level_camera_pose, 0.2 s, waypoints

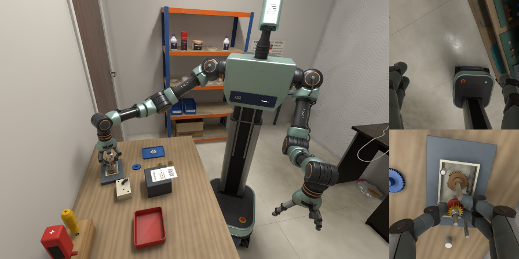R -395 663 738, 0 100 0, -85 0 -53, 14, tips 0 -17 145, 12 15 146, -12 14 146. L 418 639 436, 0 100 0, -96 0 28, 126, tips 0 75 145, 12 -74 147, -12 -74 147. Base. Camera 724, 3 52 86, 100 -5 0
R401666435500600500415500447014t500500500i500500500m500500500 L604660359500600500404500528126t500500500i500500500m500500500 B500500500

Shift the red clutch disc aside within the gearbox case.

R401667434500600500415500447000t500507497i500494498m500494498
